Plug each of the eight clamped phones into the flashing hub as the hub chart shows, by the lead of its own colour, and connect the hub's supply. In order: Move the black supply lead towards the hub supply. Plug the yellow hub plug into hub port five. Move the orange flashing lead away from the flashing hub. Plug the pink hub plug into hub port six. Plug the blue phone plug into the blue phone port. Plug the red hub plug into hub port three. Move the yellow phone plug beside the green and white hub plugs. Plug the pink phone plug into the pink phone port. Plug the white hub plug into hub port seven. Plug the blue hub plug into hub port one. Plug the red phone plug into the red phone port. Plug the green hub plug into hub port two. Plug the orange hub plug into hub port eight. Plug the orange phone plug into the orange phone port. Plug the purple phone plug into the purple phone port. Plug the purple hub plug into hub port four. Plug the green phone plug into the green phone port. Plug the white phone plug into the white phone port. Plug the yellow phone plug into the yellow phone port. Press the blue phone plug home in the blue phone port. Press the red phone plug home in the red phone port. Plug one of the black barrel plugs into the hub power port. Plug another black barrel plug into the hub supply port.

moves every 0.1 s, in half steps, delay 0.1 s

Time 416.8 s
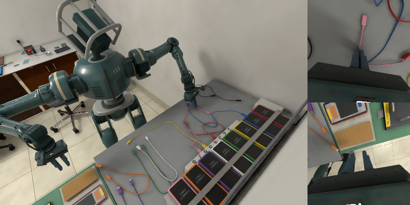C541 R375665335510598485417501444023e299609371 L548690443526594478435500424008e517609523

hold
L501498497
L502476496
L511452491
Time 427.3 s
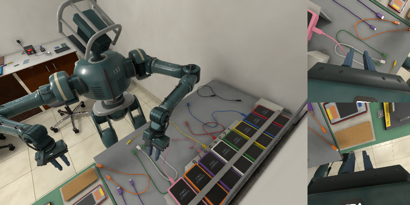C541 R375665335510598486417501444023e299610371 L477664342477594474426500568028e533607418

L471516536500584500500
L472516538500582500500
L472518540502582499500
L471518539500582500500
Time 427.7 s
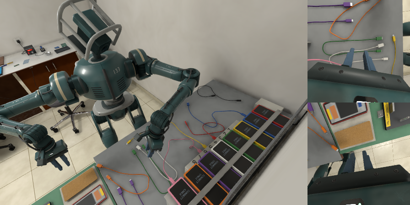C541 R375665335510598485417500444023e299610371 L471667351466594493479500598028e532612418

L469520540500580500500e484508479
L468520543500580500500
L466522547500580500500
L464526548500574500500
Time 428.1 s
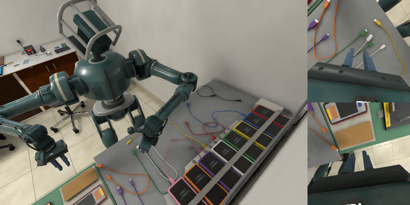C541 R375665335510598485417501444023e299611371 L464671360468594513538500592028e528615413

L464530548500562500500
L469530540500544500500
L478528529502524499500
L488522518
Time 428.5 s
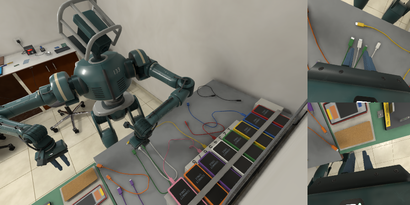C541 R375665335510598485417501444023e299611371 L457678369476594525572500570028e524619409

L494514509e501500502
L498508504
hold
hold
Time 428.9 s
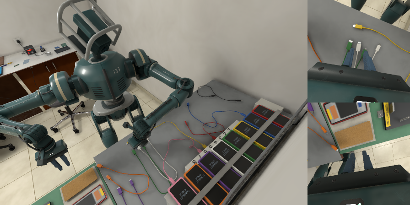C541 R375665335510598485417501444023e299610371 L456680371477594525573500569028e523620408

hold
L493520507498498501500
L487542513498496501500
L490550514
L494540506499498498500
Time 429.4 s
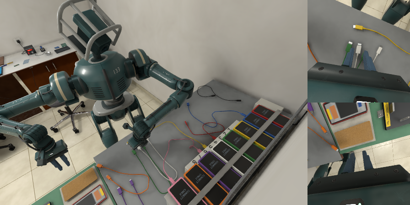C541 R375665335510598486417501444023e299610371 L455686372476594524571501570028e523624409

L499524503
L500508500
hold
hold
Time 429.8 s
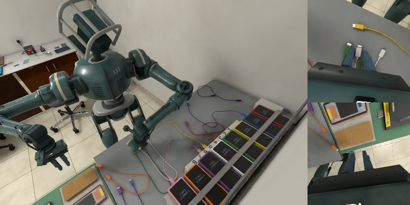C541 R375665335511598485417501444023e299610371 L454689373476594524571500570028e523625409

L500486500
L500468500
L500460500
L501466502501500502500
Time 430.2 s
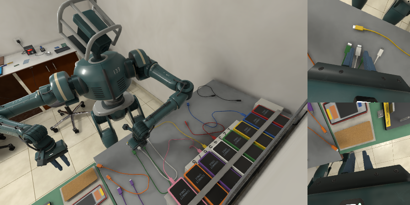C541 R375665335510598486417501444023e299610371 L454685373476594524571500570028e523624409

L500478500e501484497
L500488500
hold
hold
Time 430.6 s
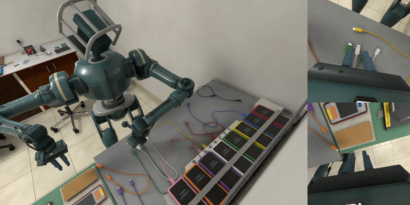C541 R375665335510598485417501444023e299610371 L454681373476594524571500570028e524620409

hold
L497518502500500500493
L493538504
L495544503500498500500
L498540501
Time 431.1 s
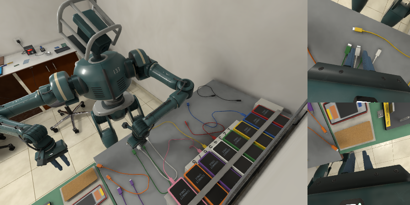C541 R375665335510598485417501444023e299610371 L454685374476594524571500570021e523623409

L500524500
hold
L500500500499500498500
hold
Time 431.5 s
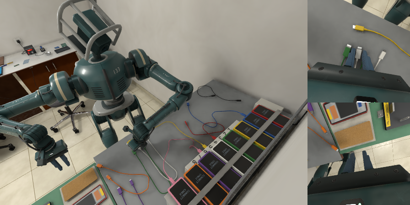C541 R375665335510598485417501444023e299610371 L453690374475594524570500571021e523625409

hold
L500506500
L500510500501500502479
L501508502
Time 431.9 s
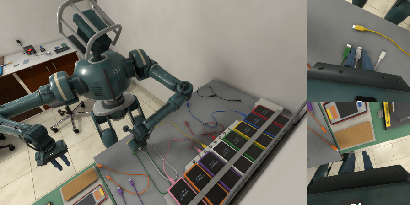C541 R375665335510598485417501444023e299610371 L453691374476594524570500571021e523626409

L501506502
hold
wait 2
L500484500500498500500
L504460499500492500500
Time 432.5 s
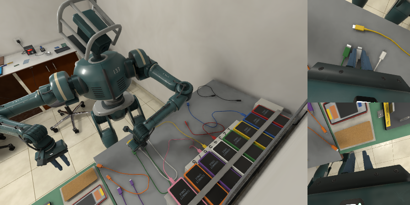C541 R375665335510598485417501444023e299610371 L453691374475594524570500571015e523626409

L520442494500474500500e528464520
L537440490500454500500
L553450486500440500500
L559464485501434502500
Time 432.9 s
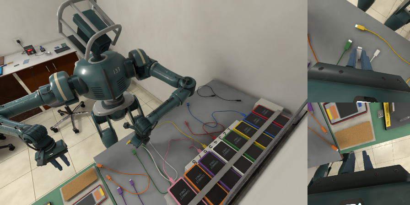C541 R375665335511598485417501444023e299610371 L457681373472594519556500583015e528620413

L559472485501432502500
L558476486500432500500
L556478487499432498500e531478554
L555478485500430500500
